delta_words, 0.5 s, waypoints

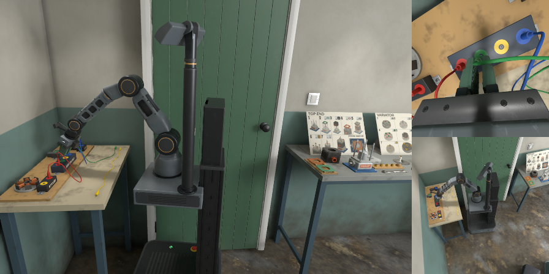R -708 527 1236, -50 86 8, 16 0 99, 10. Base. Camera 631, 1 32 95, 100 -5 0

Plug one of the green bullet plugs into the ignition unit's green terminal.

R down 6 tipaway 0 close 10 B500500500
